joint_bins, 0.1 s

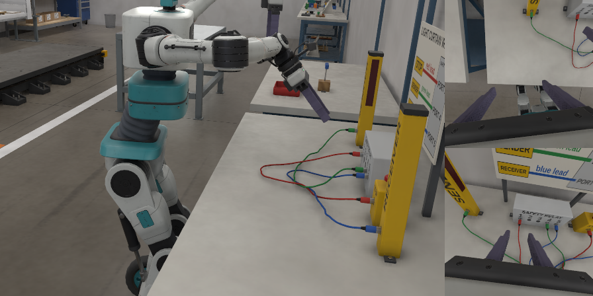R joints 100 48 -98 115 -124 78 81, 570 -220 166, 64 -10 -76, -17 -99 0, 50. L joints 133 28 -103 90 -53 98 -120, 423 122 327, 0 0 -100, 0 -100 0, 128. Torso joints 359. Base. Camera 239 -1685 573, 1 94 -34, 100 0 5

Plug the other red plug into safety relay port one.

126 128 127 128 125 127 129 99 128 128 128 128 128 128 128 255 128 128 128 128
